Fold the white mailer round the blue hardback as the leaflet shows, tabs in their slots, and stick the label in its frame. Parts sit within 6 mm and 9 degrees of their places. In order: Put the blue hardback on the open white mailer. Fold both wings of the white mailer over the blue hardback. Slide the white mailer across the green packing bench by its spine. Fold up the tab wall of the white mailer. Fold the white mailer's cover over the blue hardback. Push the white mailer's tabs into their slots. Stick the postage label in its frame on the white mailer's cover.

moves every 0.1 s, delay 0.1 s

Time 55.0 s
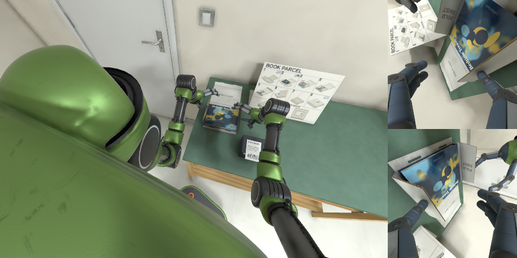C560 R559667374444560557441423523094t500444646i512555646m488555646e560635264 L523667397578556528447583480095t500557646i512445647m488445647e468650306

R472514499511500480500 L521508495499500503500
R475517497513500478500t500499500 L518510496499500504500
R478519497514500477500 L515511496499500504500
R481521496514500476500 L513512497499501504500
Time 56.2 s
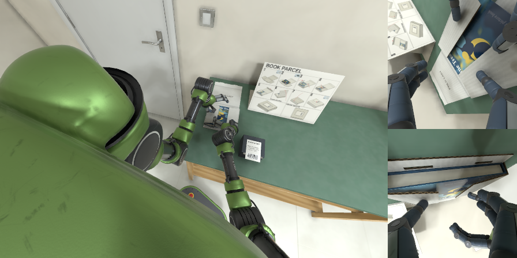C560 R541686374492555583401486500095t500443646i512555646m488555646e541647242 L536678395568569524435573477093t500555646i512445647m488445647e475648309

R494510500t500501500
R498507500t500502500 L500500499500500500500t500503500
R500507499t500504500
hold
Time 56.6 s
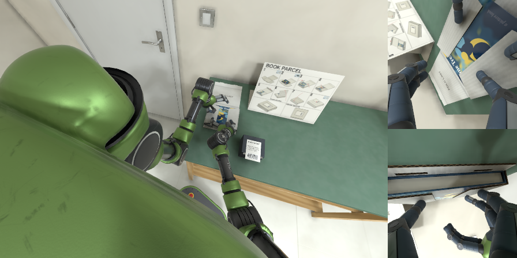C560 R539688375495551586400492499099t500439645i512555646m488555646e540647243 L536678396568569524435572477093t500555646i512445647m488445647e475648310

Rt500506501
Rt500507501 Lt500503500
Rt500508501 L500499500t500509499i500495500m500495500
L499490506t500519499i500487500m500487500
Rt500509502i500500501 L499480512502502499500t500524498i500483500m500483500
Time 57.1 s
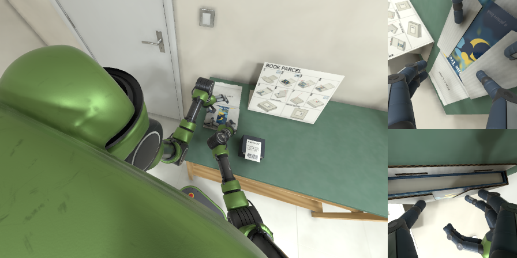C560 R539688375495551586400492499098t500440644i512556646m488555646e540647243 L536678396568569524435572477095t500556646i512444647m488444647e475648310

L501477515507510499500t500523496i500486499m500486499
Rt500509502 L505480513512518499500t500515495
L509484511515524500500t500500499
L510487510517526501500t500495502
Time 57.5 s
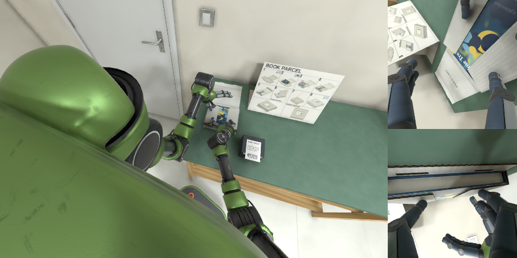C560 R539688375495551586400492499096t500442645i512556647m488555646e540647242 L536672400571567522434574488126t500581643i512427647m488427647e476646314

L510491510517526503500t500493503
Rt500507501 L510494511517526504500
L509496511516526505500
L509498511516526506500
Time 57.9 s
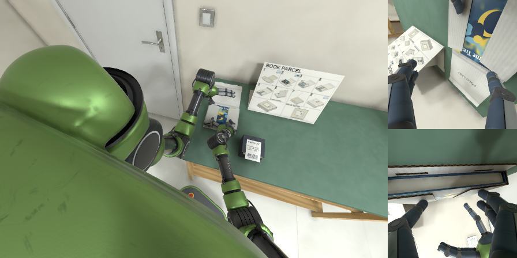C560 R539688375495551586400492499095t500443645i512556647m488555646e540647242 L540669403574566512433571523126t500576645i512426646m488426646e478645317

Ri500499500 L509501512515526507500
L509503513515526508500
L508505513515526509500
L508506514515526510500
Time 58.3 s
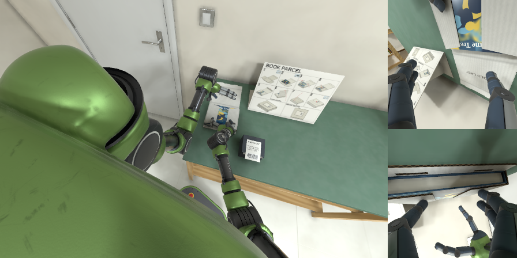C560 R539688375495551586400492499095t500444646i512556647m488555646e540647242 L543669407571570501441559555126t500575646i512426646m488426646e480643321

L508508515514526511500
Ri500499499 L508509516514525512500
L508510517513525513500
L508511517513525513500
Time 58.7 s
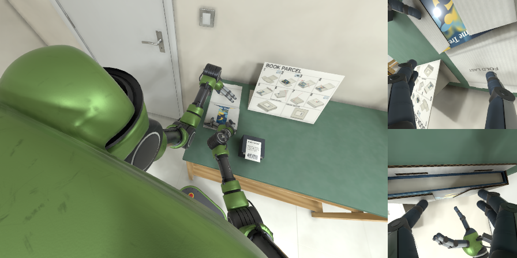C560 R539688375495551586400492499095t500444646i512556647m488555646e540647242 L546672412560579493456540580126t500575646i512426646m488426646e483639326

Ri500499500 L508511518513525513500
L508512517512525514500
Ri500499501 L508512517512525515500
Rt500506501 L509512518512525515500
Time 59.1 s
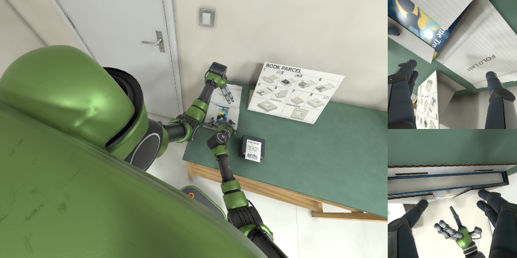C560 R539688375496551586400492500095t500444646i512556646m488555646e540647242 L548676418544589489479522595126t500575646i512426646m488426646e488634331

L509511518512525515500
L510511517511524515500
L510510516511524516500
L510511514510524515500
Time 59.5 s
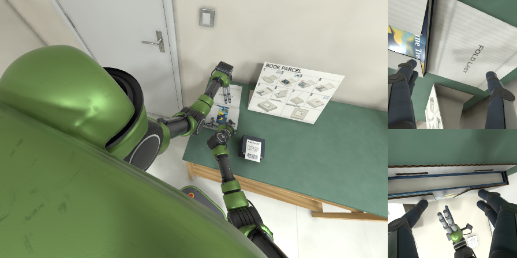C560 R539688374495551586400492499095t500444646i512556646m488555646e540647242 L551681425524597491506507600126t500575646i512426646m488426646e494628337

L507515510508519512500
L505520505505512508500
L502523500
L500524498501502501500
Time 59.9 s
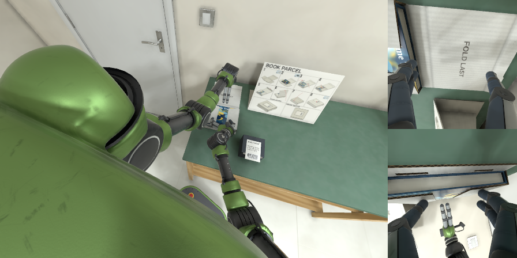C560 R539688374495551586400492499094t500444646i512556646m488555646e540647242 L553686429507600497529501596126t500575646i512426646m488426646e499622340

R500506499i500498501 L499521497
R500505499t500505501 L499518497
L499515497
L499513498
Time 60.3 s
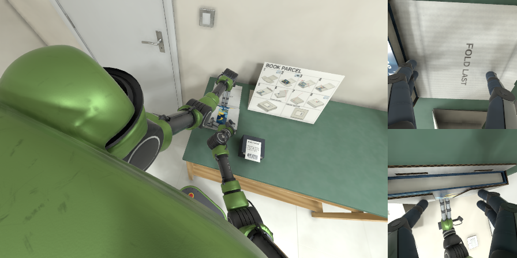C560 R539688374495551586400492499094t500444646i512555647m488555646e540647242 L553694429506600498531500595126t500575646i512426646m488426646e499622341

R501505499 L499508498
Li500501501
hold
Ri500500499 Lm500501501
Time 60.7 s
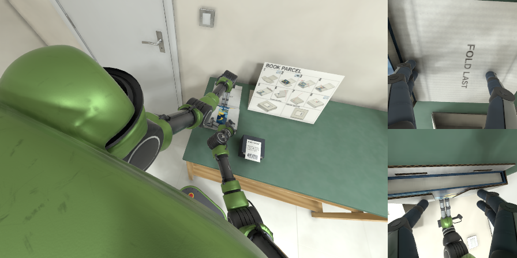C560 R539688375495551586400492499093t500444646i512555647m488555646e540647243 L554696429506600498530500595126t500575646i512425646m488425646e500621342

Li500502501
Rt500504500 L499507497i500503501
Rt500503500 L499508495501500502500
L498509492502500504500
